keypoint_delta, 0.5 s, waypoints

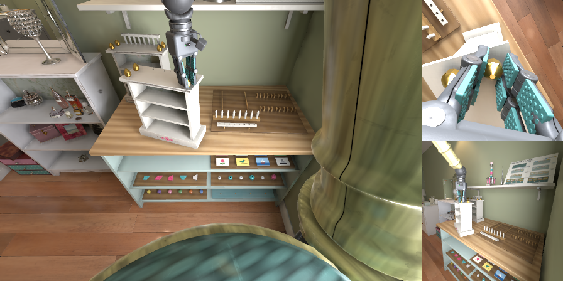R -85 285 564, 1 100 -1, -77 0 -63, 21. Base. Camera 615, 0 73 69, 100 0 0

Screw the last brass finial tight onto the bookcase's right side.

R500503499488500525515500477
